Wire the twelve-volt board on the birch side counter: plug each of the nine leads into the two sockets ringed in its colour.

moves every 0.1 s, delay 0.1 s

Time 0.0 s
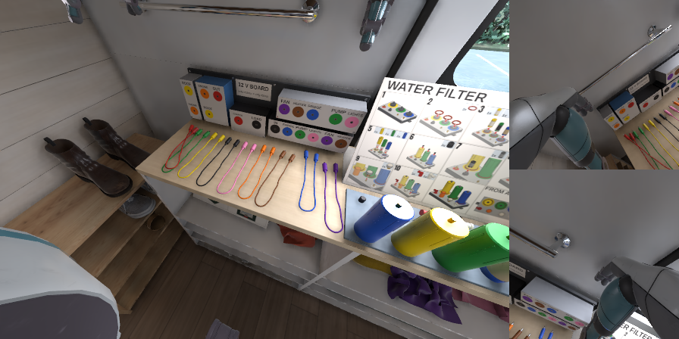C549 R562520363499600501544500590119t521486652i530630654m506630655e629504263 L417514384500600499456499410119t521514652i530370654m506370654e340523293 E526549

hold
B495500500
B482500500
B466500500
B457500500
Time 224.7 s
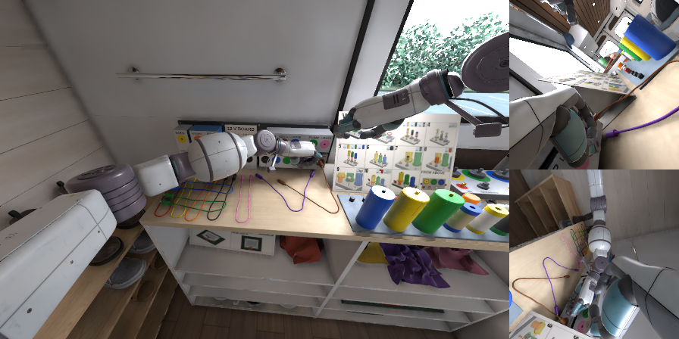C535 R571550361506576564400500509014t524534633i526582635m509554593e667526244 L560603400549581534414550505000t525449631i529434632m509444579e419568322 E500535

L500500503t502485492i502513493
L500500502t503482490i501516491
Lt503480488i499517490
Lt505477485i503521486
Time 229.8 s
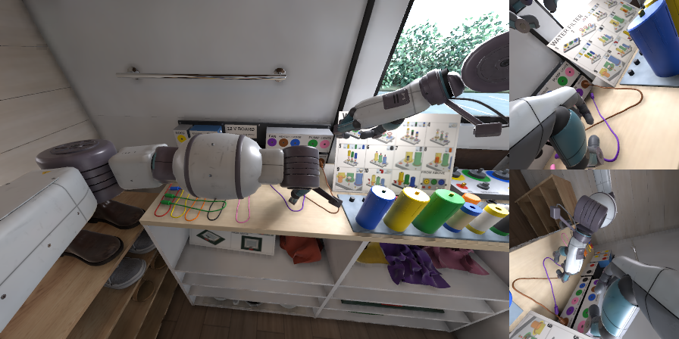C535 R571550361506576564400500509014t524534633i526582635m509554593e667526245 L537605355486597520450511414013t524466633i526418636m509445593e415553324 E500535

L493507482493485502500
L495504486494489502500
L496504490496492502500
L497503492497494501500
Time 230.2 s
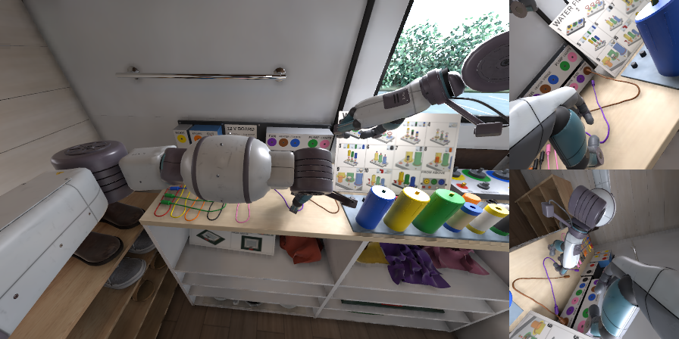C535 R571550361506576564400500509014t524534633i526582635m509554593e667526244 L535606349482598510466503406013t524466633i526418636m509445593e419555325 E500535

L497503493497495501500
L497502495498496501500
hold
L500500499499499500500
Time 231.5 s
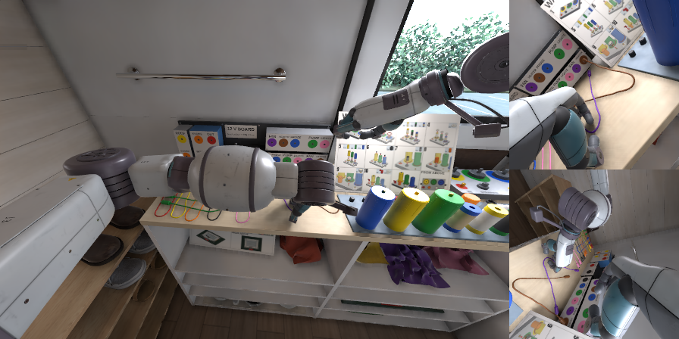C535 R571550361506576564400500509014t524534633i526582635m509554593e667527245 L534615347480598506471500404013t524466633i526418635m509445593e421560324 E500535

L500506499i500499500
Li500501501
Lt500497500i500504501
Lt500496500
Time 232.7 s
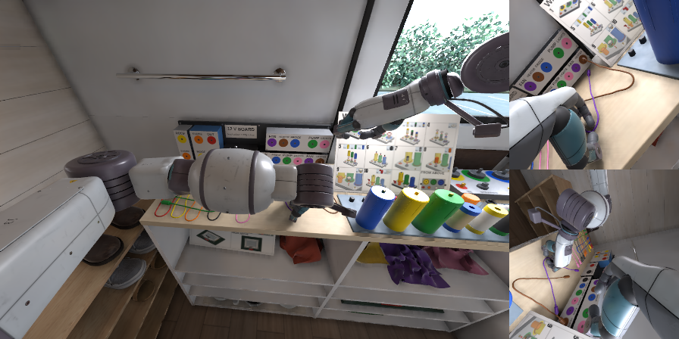C535 R571550361506576564400500509014t524534633i526582635m509554593e667527245 L534615347480598506472500404002t524458633i527427634m509445593e421560324 E500535

Lt500496500i500503501
Li500503501
Lt501496500
Li500503502
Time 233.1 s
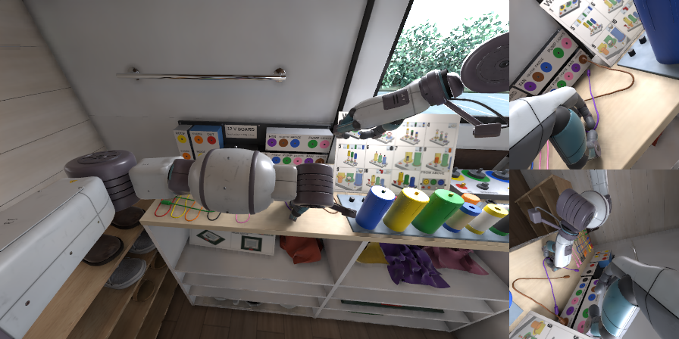C535 R571550361506576564400500509014t524534633i526582635m509554593e667527245 L534615347480598506472500404000t524454633i527430634m509445593e421560324 E500535

Lt500496501i500503502
hold
Lt500496500i500503501
Lt500496500i500504501
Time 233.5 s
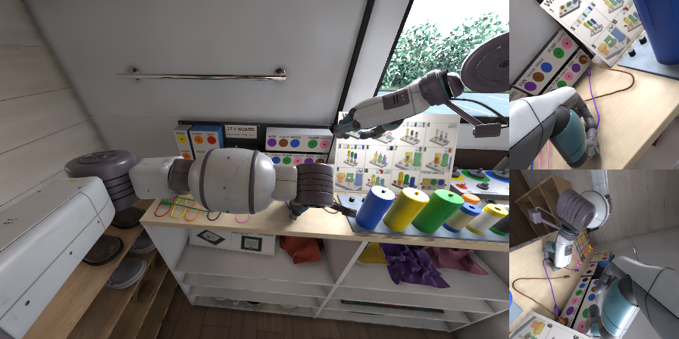C535 R571550361506576564400500509014t524534633i526582635m509554593e667527245 L534615347480598506472500404000t524451634i528433635m509445593e421560324 E500535

Lt500495500
Lt500498499i500501500
Lt501494496i501505497m500500497
Lt502490494i502509495m500501496
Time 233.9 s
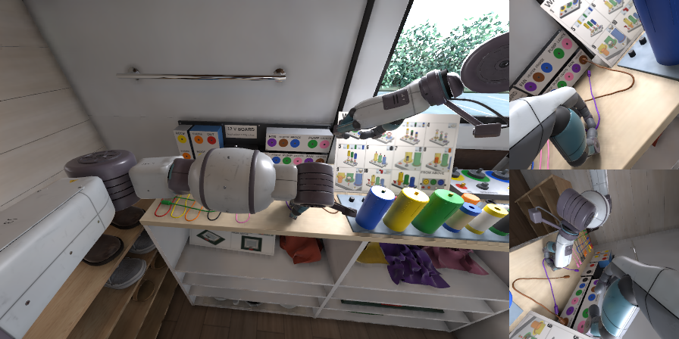C535 R571550361506576564400500509014t524534633i526582635m509554593e667527245 L534615347480598506472500404000t524450634i527433635m509445593e421560324 E500535

Lt502489494i502510495
Li502510496m500500496
Lm500500496
Lm500500496
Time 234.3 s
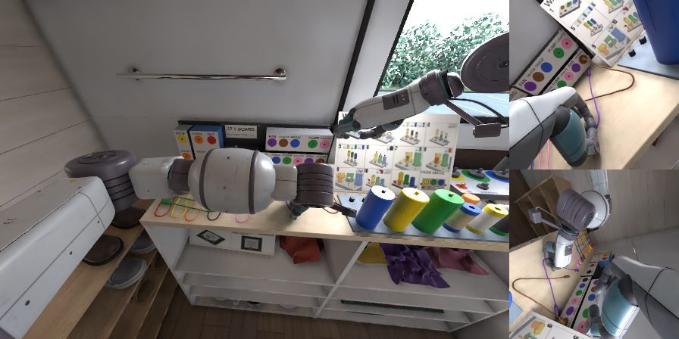C535 R571550361506576564400500509014t524534633i526582635m509554593e667527245 L534615347480598506472500404000t524450634i528433635m509446587e421560324 E500535

Lm500500496
Lm500500496
Lm500500496
L497505497m500500496
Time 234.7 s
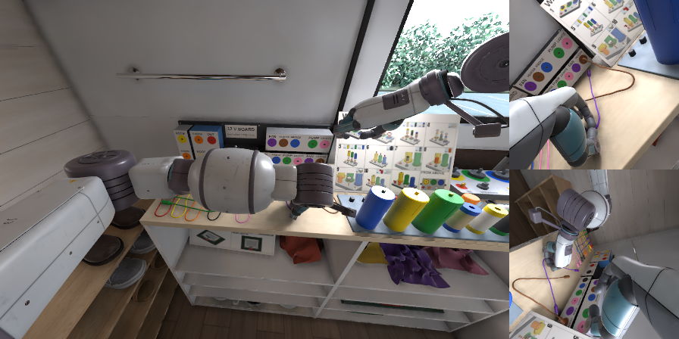C535 R571550361506576564400500509014t524534633i526582635m509554593e667527245 L534615347480598506472500404000t524450634i528433635m509446582e421560324 E500535

L493504493m500499497
L487502489
L482501485m500498499
L479500482e481498495
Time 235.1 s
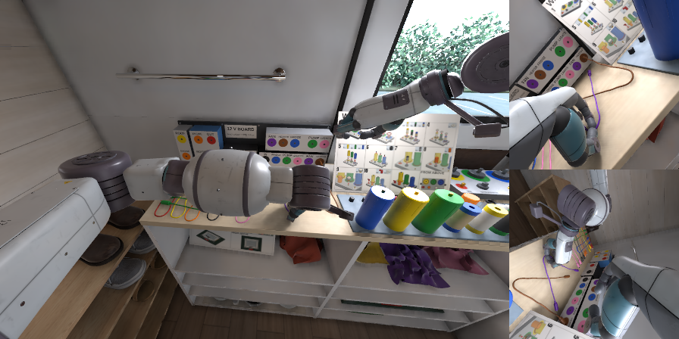C535 R571550361506576564400500509014t524534633i526582635m509554593e667527244 L529615343480598506471500404000t525450634i529433635m509445579e417561323 E500535

L478500480e480497495
L480500480e482498495
L483500482t501490495i501508496
L488500486t501489494i501509495
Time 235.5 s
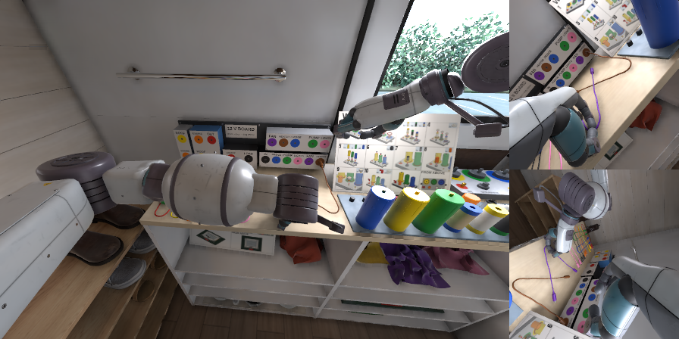C535 R571550361506576564400500509014t524534633i526582635m509554593e667527245 L522615336480598506471500404000t525450634i529433635m509444578e411560321 E500535

L492501491t500492496i500506497
Lt500494497i500505498
L499501499
Lt501493496i501506497
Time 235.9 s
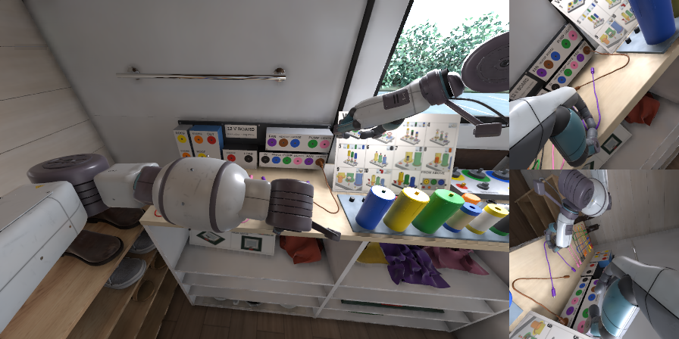C535 R571550361506576564400500509014t524534633i526582635m509554593e667527245 L519615333480598506471500404000t524450635i528433636m509444578e408560320 E500535

Lt501492495
Lt501491495i501508496
Lt502490494
L500500500i502509495
L500496499t501496496i501503497m500501503
L500493499t500507498i499492499m500500507
L500494500t500515501i498485500m500502512
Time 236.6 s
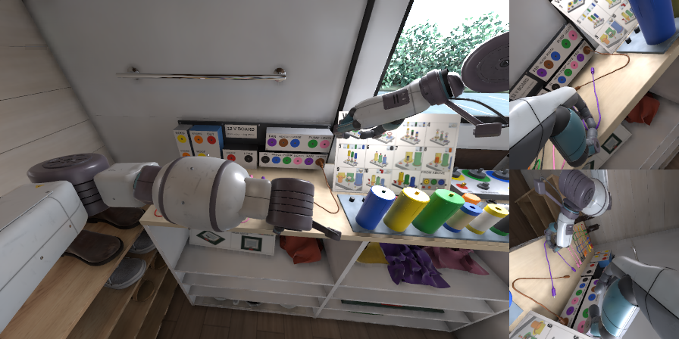C535 R571550361506576564400500509014t524534633i526582635m509554593e667527244 L519614333480598506471500404000t524450634i528433635m509444580e408560320 E500535

Lt500516502i498485501
Lt500510501m500500507
L500499500t500504499m500500503
L500494500
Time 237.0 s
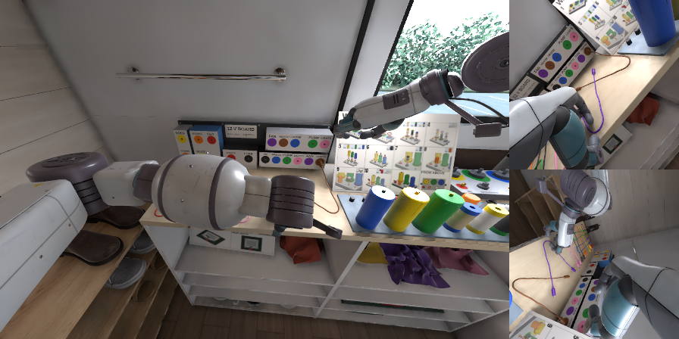C535 R571550361506576564400500509014t524534633i526582635m509554593e667526244 L519613333480598506471500404013t524465634i526418635m509445592e408560320 E500535

L500489500t500500499
L500486500e500489502
L500485500
L500487500
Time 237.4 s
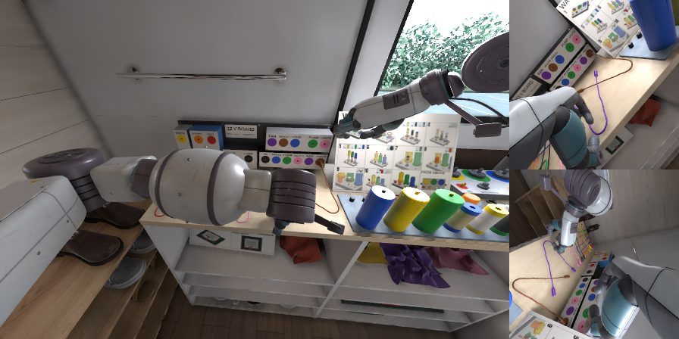C535 R571550361506576564400500509014t524534633i526582635m509554593e667526244 L519608333480598506471500404014t524466633i526417635m509446593e408557321 E500535

L500491500
L500496500
hold
hold
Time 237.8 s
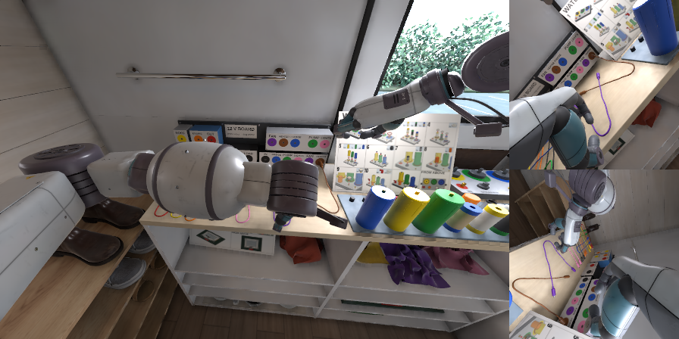C535 R571550361506576564400500509014t524534633i526582635m509554593e667526244 L519605333480598506471500404014t524466633i526417635m509446593e408555321 E500535

R498507502499502500500 L492495503501504501500
R495515505499504500500 L482490507501507503500
R490526510498507500500 L471485511501510504500
R487535513497509500500 L466483512501513504500e457481482
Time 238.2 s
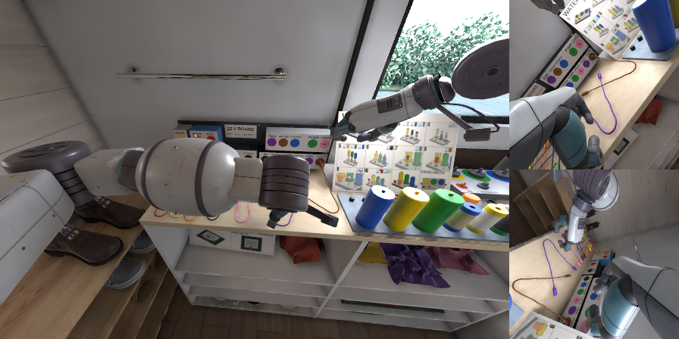C535 R570554362508577563401500512014t524534633i526582635m509554593e666527246 L515602335477597508465500406014t524466633i526417635m509446593e404553320 E500535

R486543516496511501500 L460479515502516504500e448478475
R485546517495512501500 L456477517503517505500e445478470
R484548517495513501500 L453476517504518505500e444481464
R484548517496513501500 L453476517504518505500e446483461
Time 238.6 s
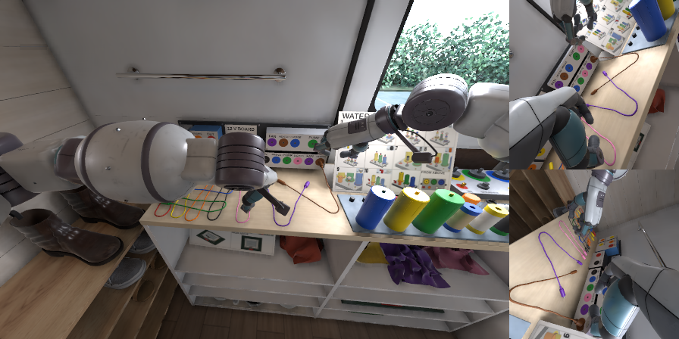C535 R564574369518582555405501530014t524534633i526582635m509554593e662527258 L496593342473595519442500418014t524466633i526417635m509446593e379543307 E500535

R484548518496512501500 L452475517504518505500e449485458
R485547518496512502500 L453476517504518505500e451489456
R486544517497512502500 L452475518504518504500e456490454
R487540514498511502500 L452476517505518504500e459493453
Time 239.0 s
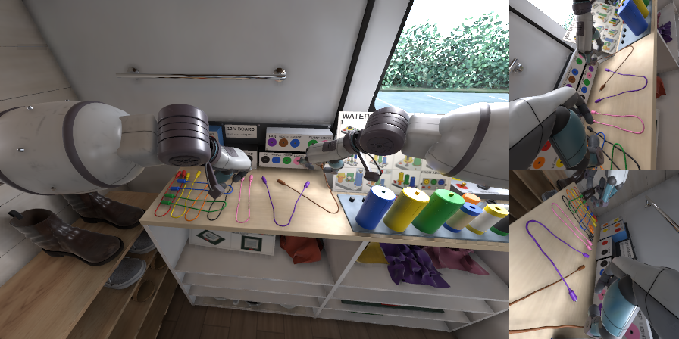C535 R558591376523585547410500544014t524534633i526582635m509554593e657530267 L479584349473592530425500433014t524466633i526417635m509446593e364539294 E500535

R490530511498508501500 L452475517505518504500e463492453
R493522508498506501500 L452476517505518503500e466495453
R496514506499504501500 L451475517506517503500e470496454
R496514503499503500500 L451477517506517503500e475499458
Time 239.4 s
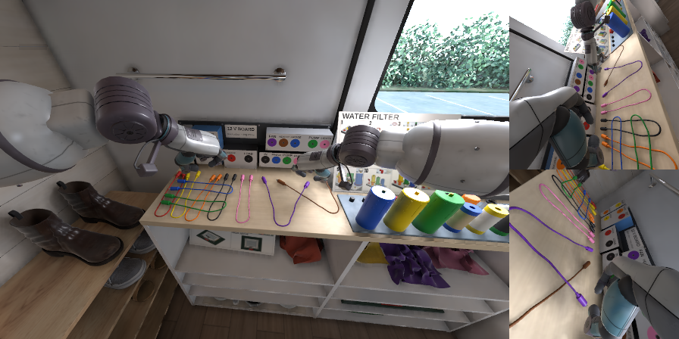C535 R555603380527587541416500554014t525534633i526582635m509554593e652534277 L457572358479587544410500457014t524466633i526417635m509446593e345535271 E500535

R498506503 L451475518506518503500e480498462
L451477518506518502500
L451477518506518502500
L452478517506518502500
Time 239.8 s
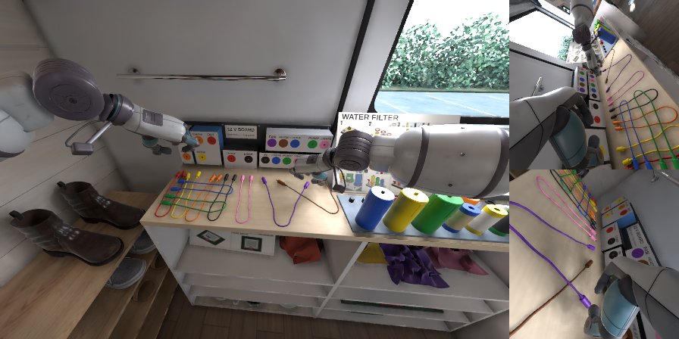C535 R554606381528587540417501555014t525534633i526582635m509554593e651535279 L438563366490583555402500481014t524466633i526417635m509446593e338536257 E500535

L456478516506516501500
L462482514505514501500
L472487511503511501500
L480490508502508501500
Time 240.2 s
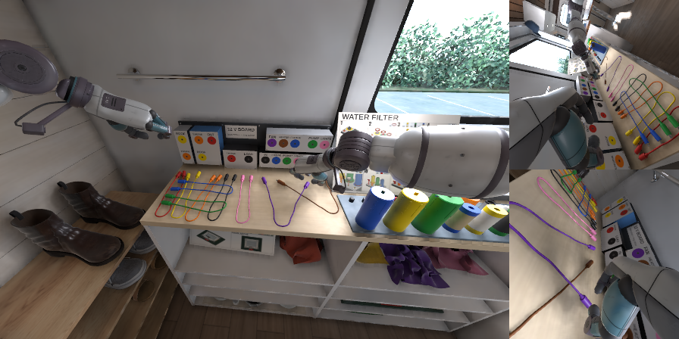C535 R554606381528587540417501555014t525534633i526582635m509554593e651535279 L423555372502578562400501502014t524466633i526417635m509446593e336538252 E500535

R500500500 L485493506502505500500
L486494505502504500500
L490496503
L496498501501502501500
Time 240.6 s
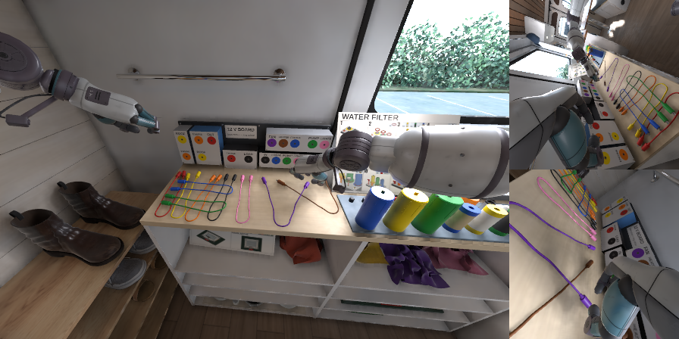C535 R554606381528587540417501555014t525534633i526582635m509554593e651535279 L417553374506577564400501508014t524466633i526417635m509446593e335538251 E500535

hold
L501500500500500500500
Le499496498
hold
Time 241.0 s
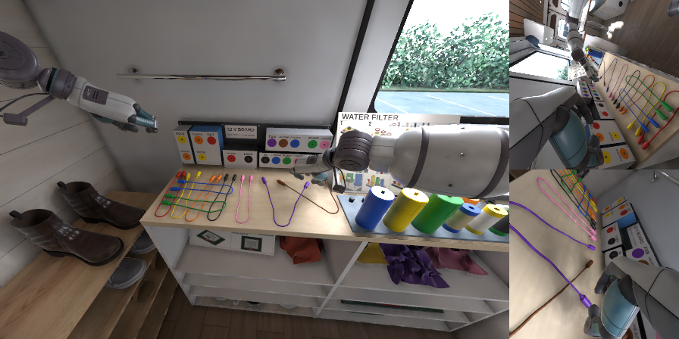C535 R554605381528587540417501555014t525534633i526582635m509554593e651535278 L417553374506577564400500509014t524466633i526417635m509446593e335537251 E500535

hold
hold
hold
hold
R500502500498500502500
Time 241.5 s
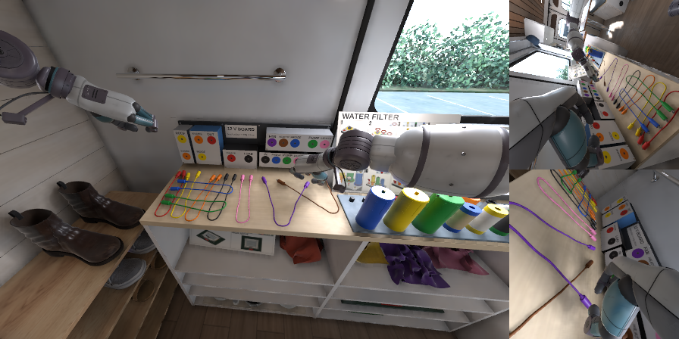C535 R554605381528587540417501555014t525534633i526582635m509554593e651535278 L417552374506577564400500509014t524466633i526417635m509446593e335537251 E500535

R500504500496500504500
R501507501492500506500
R500509501489500508500
R500510501487500509500
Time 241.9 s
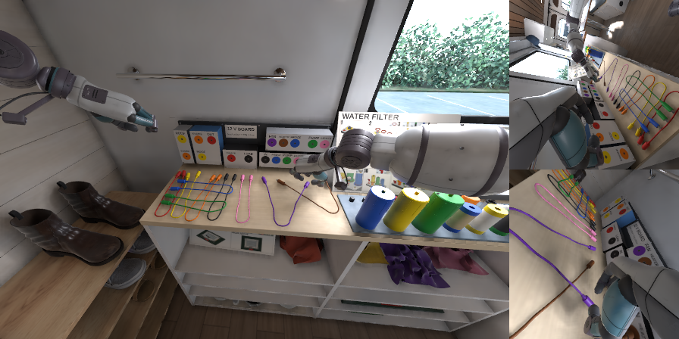C535 R554608380520593531417500555014t525534633i526582635m509554593e650535279 L417552374506577564400500509014t524466633i526417635m509446593e335537251 E500535

R500510500488500509500
R500510501491500507500e497501504
R500510501493500505500
R500509500495500503500
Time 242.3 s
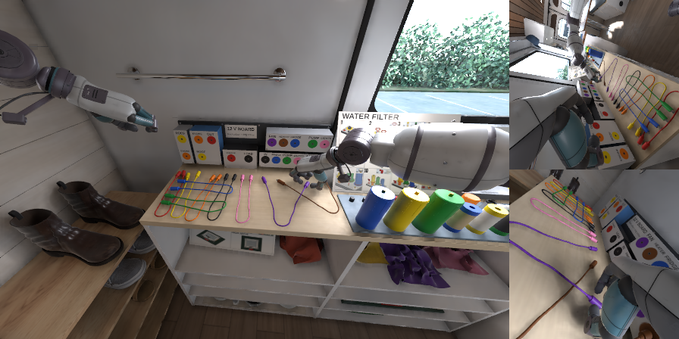C535 R553612380512597519417499555014t525534633i526582635m509554593e650536280 L417552374506577564400500509014t524466633i526417635m509446593e335536251 E500535

R500508500497500502500
R500505500
hold
hold
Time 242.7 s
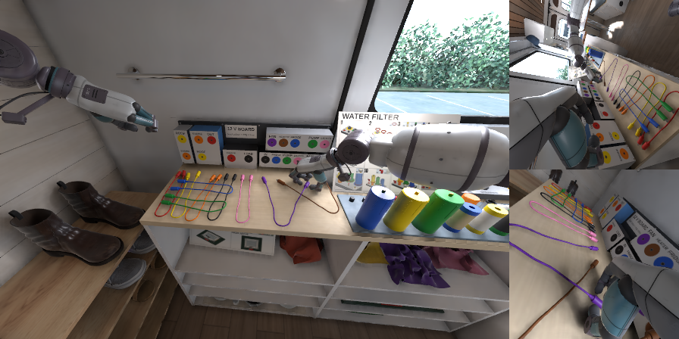C535 R553613380509598516417498555013t524534633i526582634m509554593e649537281 L417552374506577564400500509014t524466633i526417635m509446593e335537251 E500535

Rt500503500i500498501
Rt499505500i500496501
L500500501
Rt500503500i500496501
Ri500496501
hold
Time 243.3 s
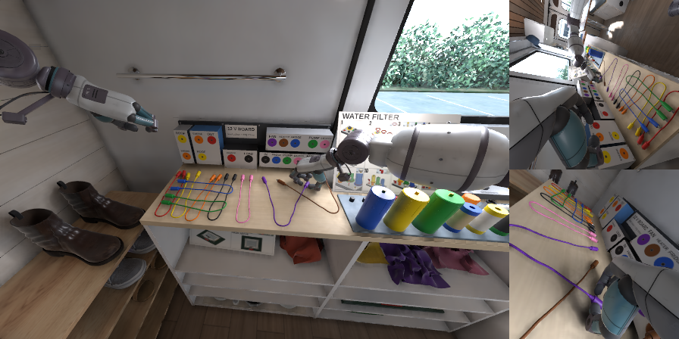C535 R553613380509598516417498555007t524539633i526578634m509554593e649537281 L417552374506577564400500509014t524466633i526417635m509446593e336537251 E500535

Rt500502500i500496501
Rt500503500i500496501
Rt500504500
Rt500499500i500501501
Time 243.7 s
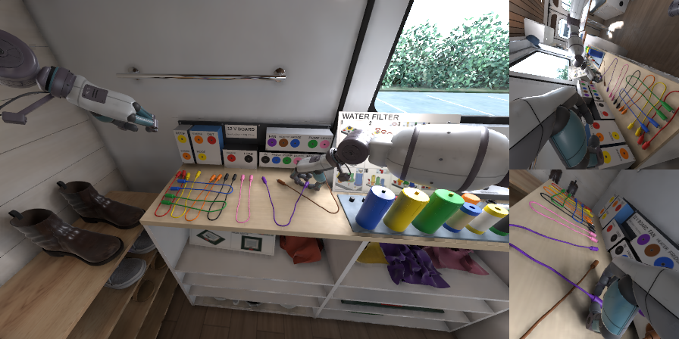C535 R553613380509598516417498555003t524541633i527574634m509554593e649537281 L417552374506577564400500509014t524466633i526417635m509446593e335537251 E500535

Rt500501499i500499500m500500499
Rt501503498i501497499m500500496
Rt501505498i501496499
Rt501504498m500500496
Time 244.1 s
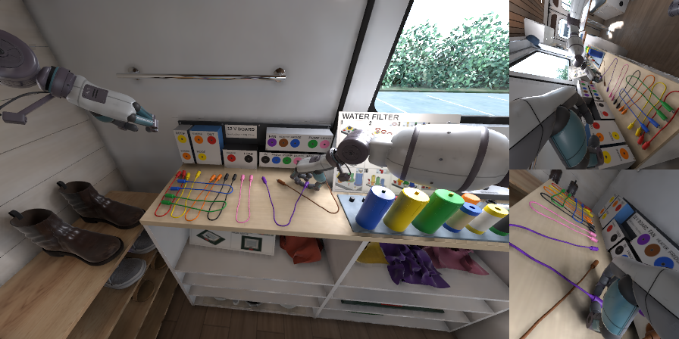C535 R553613380509598516417499555002t524542633i527573634m509554592e649537281 L417552374506577564400500509014t524466633i526417635m509446593e335537251 E500535

Rt500504498i500496499m500500496
Rm500500496
Rm500500496
Rt501504499m500500496
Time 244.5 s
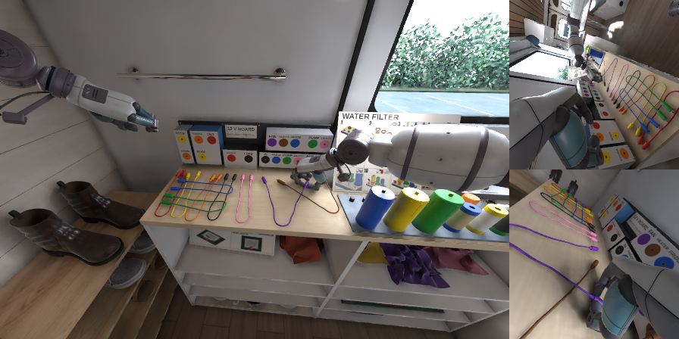C535 R553613380509598516417499555001t524542632i527573634m509554586e649537281 L417552374506577564400500509014t524466633i526417635m509446593e335537251 E500535

Rm500500496
hold
R502501500m500500497
R502500499500504500500
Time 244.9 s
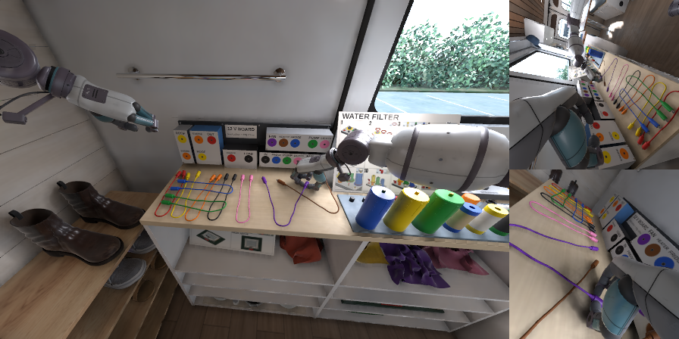C535 R553613380509598516417499555001t524543633i527573634m509554582e649537281 L417552374506577564400500509014t524466633i526417635m509446593e335537251 E500535

R502500500500511500500i501495499m500501498
R501501500500517500500
R500501500500518499500e498496502
R500501499500518499500
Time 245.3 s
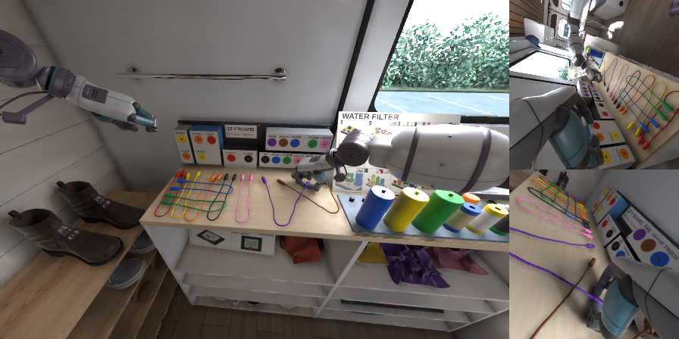C535 R554613380511599513427499568001t524542633i527572634m509555579e649536281 L417552374506577564400500509014t524466633i526417635m509446593e335536251 E500535

R500501500500519499500
R500502500501519500500m500501499
R500503500501518500500t501505498e497502505
R500504499502514496500
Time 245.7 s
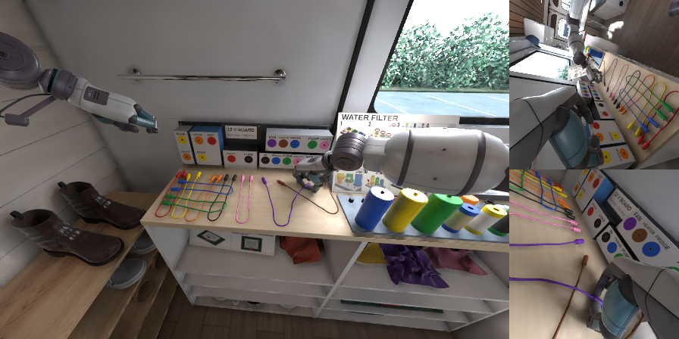C535 R554614380514599510447499585001t524542633i527572634m509556579e648538282 L417553374506577564400500509014t524466633i526417635m509446593e335537251 E500535

R500504499505508489500
R499503500507502484500
R500503500508500483500
R500504500508500483500
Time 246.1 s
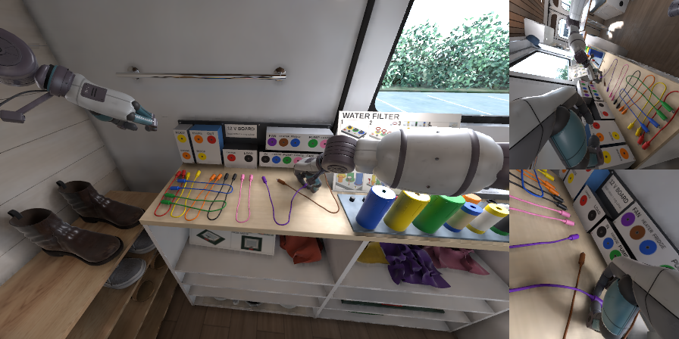C535 R554613379526596514456499590002t524542633i528572634m509556578e645536286 L417551374506577564400500509014t524466633i526417635m509446593e335536251 E500535

R500504500508500482500e484496517
R500504500508500482500e481495519
R500504500508500482500
R500504499507500482500
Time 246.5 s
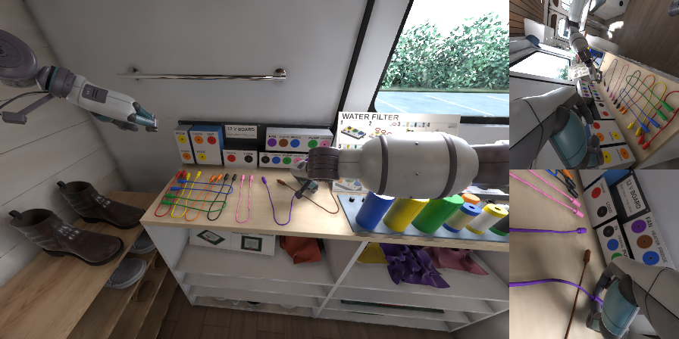C535 R554612380549583526456498590002t524542633i528571634m509556578e638535294 L417552374506577564400500509014t524466633i526417635m509446593e335537251 E500535

R501504500507500482500
R501504500506500486500
R501503500503500492500
hold
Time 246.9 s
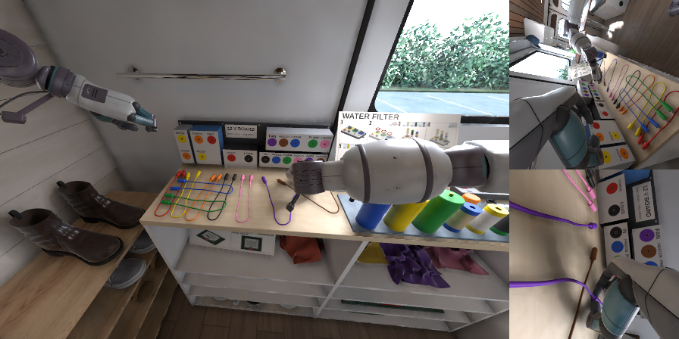C535 R555612380563570533456499590002t524542633i527572634m509556578e633535298 L417552374506577564400500509014t524466633i526417635m509446593e336536251 E500535

hold
hold
R502498500t502510496i501492497m500499502
R502492500t502516492i502487493
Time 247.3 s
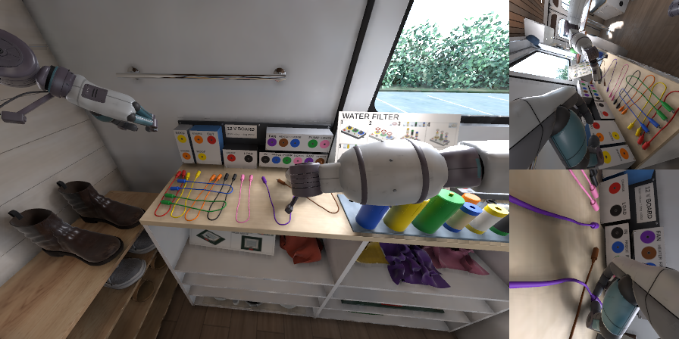C535 R555612380565569533456499590002t524542633i527572634m509556578e632534299 L417552374506577564400500509014t524466633i526417635m509446593e335537251 E500535

R501486501t503518491i503484491m500500501e502490498
R500483501t503515493i503487493m500500499e500487499
R499482500t502511496i502490496m500501497
R499483500t502509497i501492497m500501498
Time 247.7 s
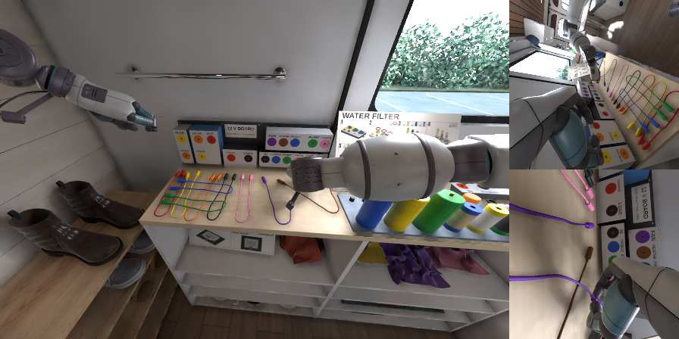C535 R555607380565568533455499590001t524542633i528572635m509556580e633531298 L417551374506577564400500509014t524466633i526417635m509446593e335536251 E500535

R500483500i500492496m500500499
R500483500
R500483500
R500483501500499500500
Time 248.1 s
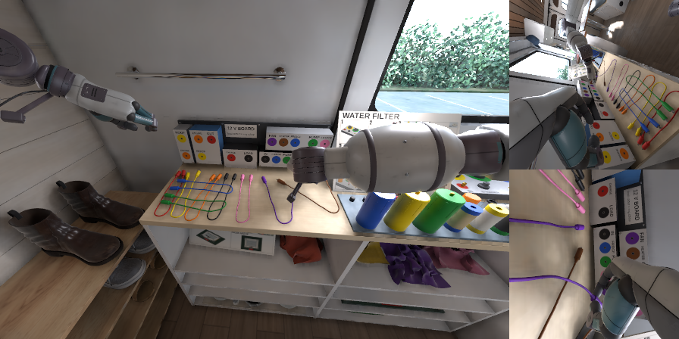C535 R555600380565568533455500589001t524542634i527572635m509556578e633528297 L417551374506577564400500509014t524466633i526417635m509446593e335536251 E500535

R502486502498495501500e506490492
R503492504495491502500
R504497506492488502500t502510495i502491495m500500501
R504502507491486502500t502511494i502490494
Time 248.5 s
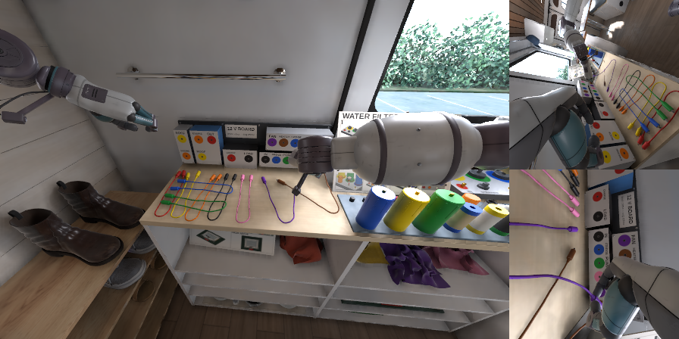C535 R555595381562570535450502586001t524542634i527572635m509556578e636525294 L417552374506577564400500509014t524466633i526417635m509446593e336537251 E500535

R505503508490484502500t502513493i502488493
R505504508490484502500t503515492i503486492
R505504508490484502500t503517491i503485491e508493489
R504504509490484501500t503519490i503483490
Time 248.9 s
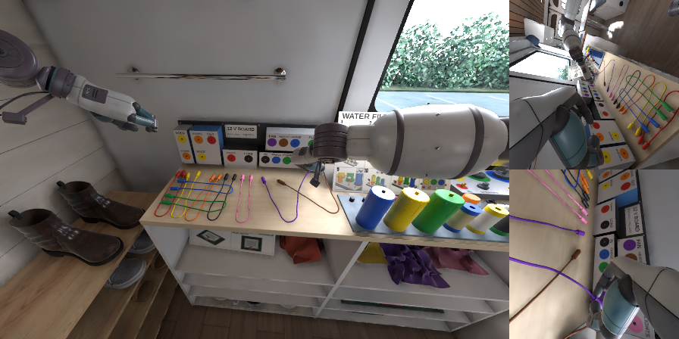C535 R557596384553576537433511573001t524542634i527572635m509556579e641524288 L417552374506577564400500509014t524466633i526417635m509446593e335537251 E500535

R504503509489484500500i503483490
R504505508489484499500
R504504509490484499500t504517492i500483489
R504504509490484498500
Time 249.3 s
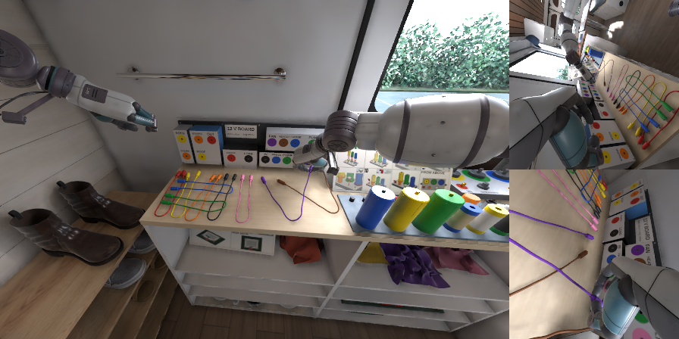C535 R558598387545581537418521554000t522544633i528572636m509556579e642521287 L417552374506577564400500509014t524466633i526417635m509446593e335537251 E500535

R504504509490484497500
R503504509491484496500e491498509
R502504508492485496500e490498510
R502503507493487496500e491499509
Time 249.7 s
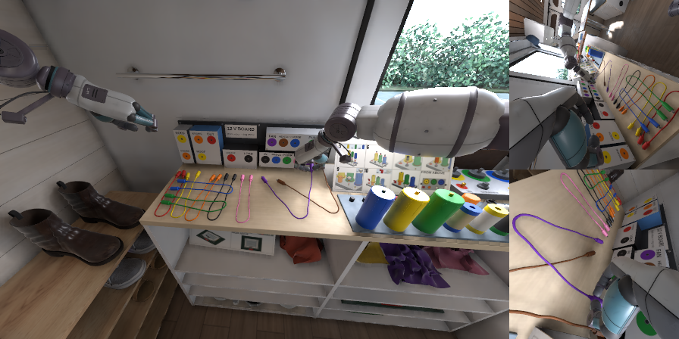C535 R559599391540584536409531528000t524544633i527572635m509556579e639520290 L417552374506577564400500509014t524466633i526417635m509446593e335536251 E500535

R502502505494490497500e492500508
R501503503496492498500
R501501503497494498500t503514493i504484490
R501501503498496498500t502510495i502488492m500500499
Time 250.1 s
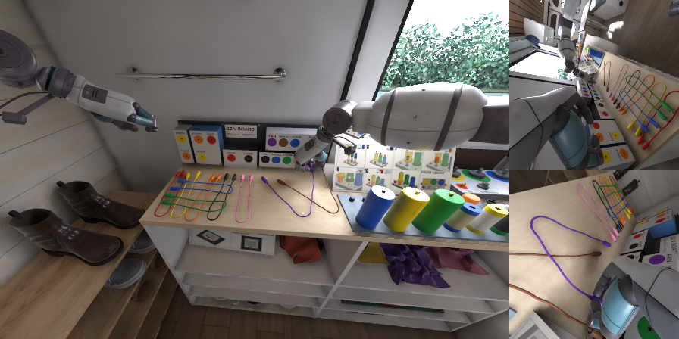C535 R560601393538585536407536512000t524544633i527572635m509556579e636521293 L417552374506577564400500509014t524466633i526417635m509446593e335536251 E500535

Rt502506498i502492495
hold
hold
hold
